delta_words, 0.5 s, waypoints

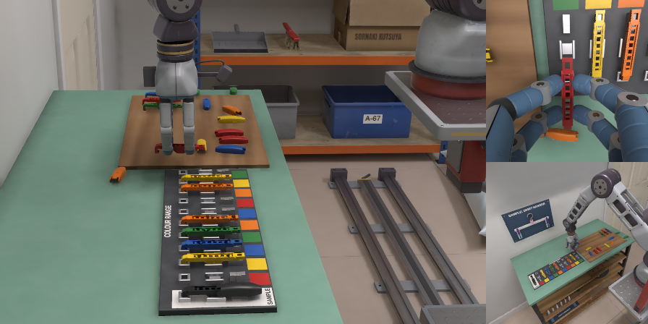R -100 445 1154, 2 100 1, 7 1 -100, 7, tips 18 -11 146, 18 12 146, -18 12 146, -18 -11 146. Base. Camera 511, 1 38 92, 100 -2 0

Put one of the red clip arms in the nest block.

R right 42 near 201 tipright 1 close 7t500509496i500487494m500487494r500513494 B500500500
